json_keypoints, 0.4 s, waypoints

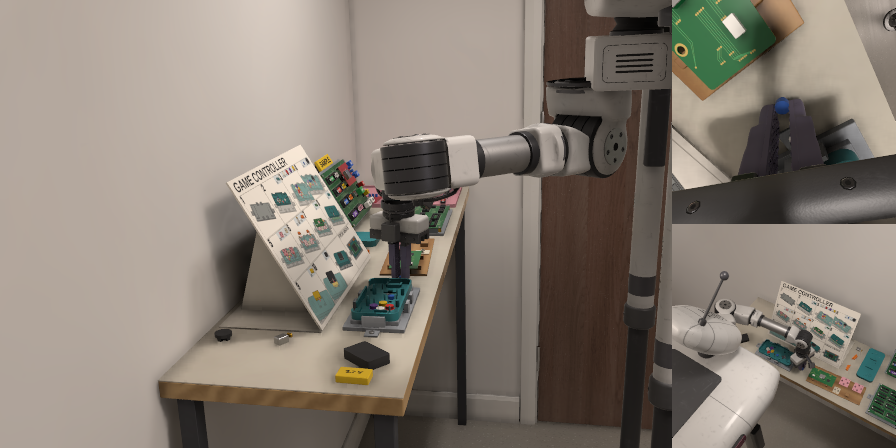R 582 -85 22, 0 0 -100, -95 32 0, 11. Base. Camera 328 1249 483, 27 -93 -25, -96 -26 -6
{"arm": {"points": [581.4, -84.8, 142.4, 596.3, -90.0, 22.4, 567.1, -80.2, 22.4]}, "base": [0.0, 0.0, 0.000]}

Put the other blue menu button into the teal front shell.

{"arm": {"points": [581.2, -75.3, 170.5, 594.8, -79.8, 50.5, 567.9, -71.4, 50.5]}, "base": [-0.2, 0.0, 0.000]}
